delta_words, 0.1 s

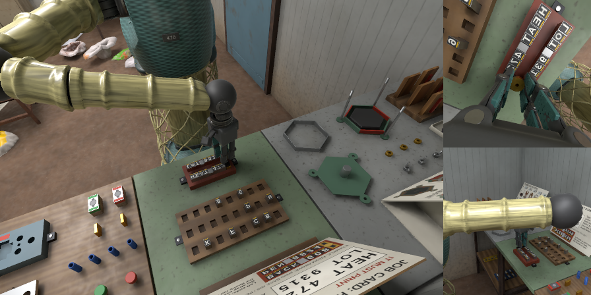R -30 610 492, 0 100 0, -58 0 81, 23. Base. Camera 1529, -5 76 65, 100 6 0

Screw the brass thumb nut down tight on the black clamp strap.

R away 1 cw 25 close 12 B500500500
